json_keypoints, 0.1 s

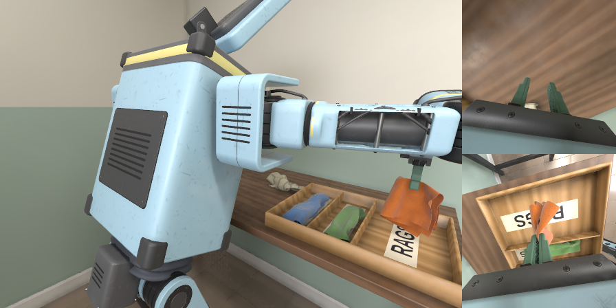R 447 -510 1024, 3 0 -100, -100 -1 -3, 3. L 479 204 997, 4 0 -100, 75 66 3, 36. Base. Camera -370 -511 1246, 74 64 -22, 66 -75 2
{"right": {"points": [443.2, -509.6, 1144.4, 458.6, -510.0, 1024.8, 435.4, -510.2, 1024.1]}, "left": {"points": [474.7, 203.0, 1116.5, 500.0, 222.2, 997.4, 457.9, 185.0, 995.7]}, "base": [0.0, 0.0, 0.000]}

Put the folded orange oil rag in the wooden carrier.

{"right": {"points": [429.8, -510.2, 1125.6, 440.9, -510.2, 1005.6, 419.4, -510.4, 1005.6]}, "left": {"points": [479.9, 181.3, 1110.3, 510.2, 197.8, 992.0, 464.3, 165.5, 989.0]}, "base": [-0.1, -0.1, 0.000]}
